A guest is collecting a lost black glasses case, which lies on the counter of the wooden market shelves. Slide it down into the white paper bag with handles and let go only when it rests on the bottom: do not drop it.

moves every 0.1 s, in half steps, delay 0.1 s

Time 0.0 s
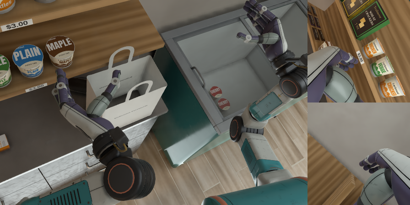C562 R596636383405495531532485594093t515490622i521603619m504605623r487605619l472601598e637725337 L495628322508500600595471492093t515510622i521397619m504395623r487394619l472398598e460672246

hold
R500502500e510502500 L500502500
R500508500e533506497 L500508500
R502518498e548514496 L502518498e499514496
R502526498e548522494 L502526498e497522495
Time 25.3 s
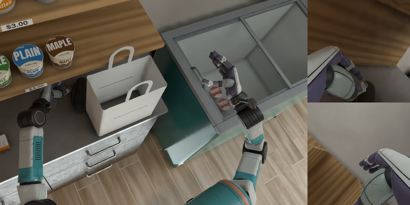C562 R596700383405495531532485594093t515490622i521603619m504605623r487605619l472601598e675777333 L472772387572554544549505413000t516460622i517442621m506463587r492468578l482467570e465760265

Lt499500500i499497501
Li500503500
Li501504499
Li501505499
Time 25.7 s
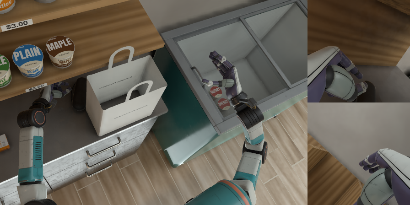C562 R596700383405495531532485594093t515490622i521603619m504605623r487605619l472601598e675777333 L472772387572554544549505413000t515461623i516439622m506464587r492468578l482467570e465760265

hold
Li499495501
Li499497501
Li500501500
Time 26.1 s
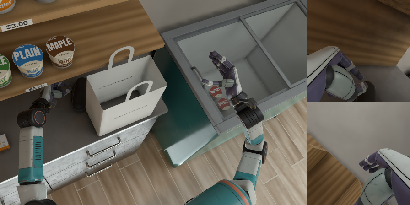C562 R596700383405495531532485594093t515490622i521603619m504605623r487605619l472601598e675777333 L472772387572554544549505413000t515462623i516440622m506464587r492468578l482467570e465760265

hold
Lt500502499i500501500
L498512515496496502500t500505499i500496500
L493532535490490506500t500500499i500501500
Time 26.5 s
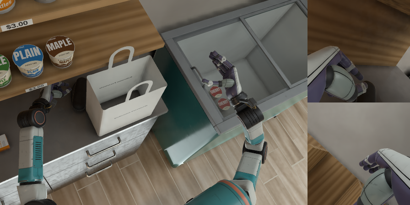C562 R596700383405495531532485594093t515490622i521603619m504605623r487605619l472601598e675777333 L471773388572554544550505413000t515462622i516442622m506464587r492468578l482467570e465760265

L493550554487486506500t500503500i500498500
L490562564489486507500t500501500
L492568565489486507500t500505500i499495501
L497566561487486506500t500501500i500499500
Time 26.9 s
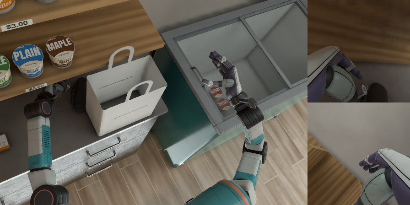C562 R596700383405495532532485594093t515490622i521603619m504605623r487605619l472601598e675777333 L469785400565561545557500418000t515465622i516439622m507464587r492468578l482467570e472759277

L503556546488486509500t500503500i499497500
L510546529488488509500t500501500i500499500
L514528520487488506500t500505500i499496501
L520510517487488506500
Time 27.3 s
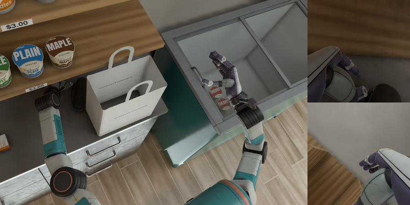C562 R596700383405495531532485594093t515490622i521603619m504605623r487605619l472601598e675776333 L470797409558569544565495424002t515468622i516436622m507464587r492468578l482467570e485758291

L526498515489490507500t500507500i499494500
L530496516489494507500t500501500i500497500
L533496515489496507500t500503500i500497500
L535496511490496506500t500500501i500499500
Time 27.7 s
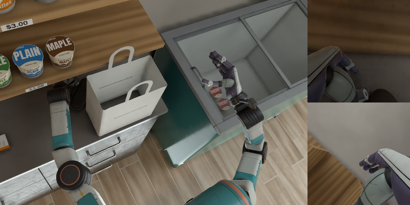C562 R596700383405495531532485594093t515490622i521603619m504605623r487605619l472601598e675777333 L476797412551575541570492429010t515473622i515431623m507464587r492468578l482467570e489755295

L534494509491500504500t500504500i500497500
L534494506491502504500t500502500i500499500
L532496505495506504500t500505500i500496500
L524496503499508502500t500501500i500499500
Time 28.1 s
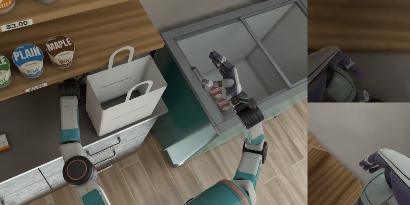C562 R596700383405495531532485594093t515490622i521603619m504605623r487605619l472601598e675777333 L483797414549580536570489429013t515475622i515429623m507464587r492468578l482467570e493752298

L508488502504508500500t500504500i500496500
L491478504510506503500t500501500i500499500
L476472493509508505500t500504500i500496500e474488485
L467472478507510504500t500501500i500499500
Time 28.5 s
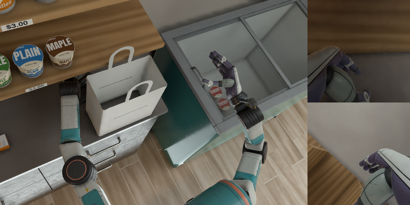C562 R596700383405495531532485594093t515490622i521603619m504605623r487605619l472601598e675777333 L484794415549579536566494425018t515478622i515426623m507464587r492468578l482467570e493752298

L460476462505512503500t501504500i500496500
L461482449503514502500t501501500i500499500
L465488437503516502500t500504500i500496500
L467492430502518501500t500501500i500499500
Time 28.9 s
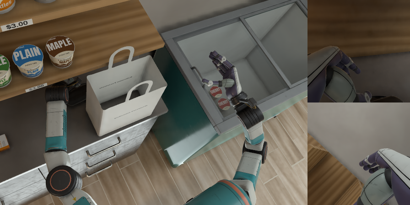C562 R596700383405495531532485594093t515490622i521603619m504605623r487605619l472601598e675777333 L476789406550579534558498419022t515481622i515424623m507464587r492468578l482467570e482751290

L472496430501518503500t500504500i500496500
L477500433501520503500t500501500i499500500
L484502444499520502500t500504500i500497500
L489502456499520502500t500506500i500494500
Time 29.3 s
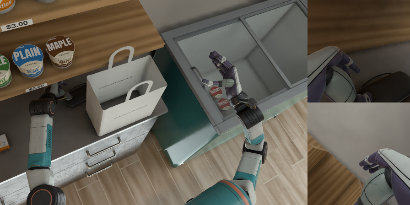C562 R596700383405495531532485594093t515490622i521603619m504605623r487605619l472601598e675777333 L470789391553580528546500411026t515484622i515421623m507464587r492468578l482467570e470754275

L495500474499514502500t500509500i500491499
L497500489500506500500t500511500i500489499
Lt500511500i500490498
Lt500508500
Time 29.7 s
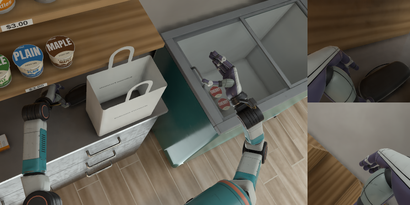C562 R596700383405495531532485594093t515490622i521603619m504605623r487605619l472601598e675777333 L469789386554581523539501408042t515494622i515411622m507464587r492468578l482467570e467755271

Li500496499
hold
L504502500500498500500t500499500i501500500
L518514501503492499500t500499500i500501500e493500489
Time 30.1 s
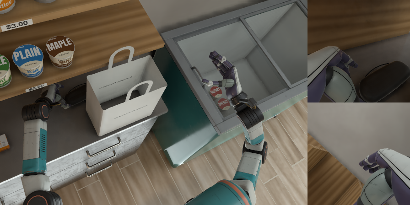C562 R596700383405495531532485594093t515490622i521603619m504605623r487605619l472601598e675777333 L469789386554581523539500408050t515500622i515405621m507464587r492468578l482467570e467755271

L528524503504490498500
L525526501504490498500
L518528501504492498500t500498500i500498500
L511522502t500497500i500499500
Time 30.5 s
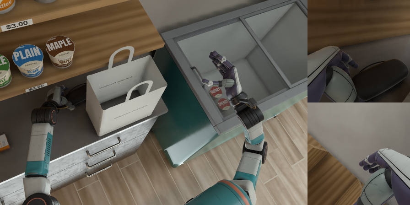C562 R596700383405495531532485594093t515490622i521603619m504605623r487605619l472601598e675777333 L474795386553579529545502411049t515499622i515406621m507464587r492468578l482467570e466757269

L504518500
Li500503501
Lt500496500i500504501
Lt500487500i500512502m500501497r500501496l501501498
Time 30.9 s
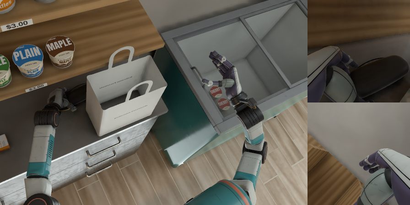C562 R596700383405495531532485594093t515490622i521603619m504605623r487605619l472601598e675777333 L475798387554579530546502411046t515497622i515407621m507464587r492468578l482467570e466759268

Lt501479498i501520501m500502496l501501496
Lt500502500i500501500m500500501r499500500l500500501
Lt500504500i500502500m500499502r500500502
Lt500501500i500503500m500500499r500500499l500500501
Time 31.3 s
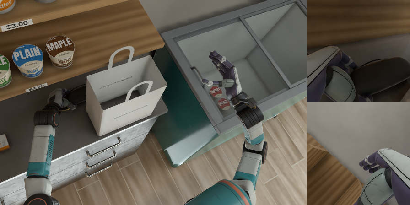C562 R596700383405495531532485594093t515490622i521603619m504605623r487605619l472601598e675777333 L475798387554579530546502411034t515489622i515415623m507465585r491469577l482468568e466759268

Lt500495500i500508501m500502496r500501496l501501497
Lt500493500i500508501m500502496
Lt500493499i500508500m500502496r500501496l502501496
Lm500501496r500501496
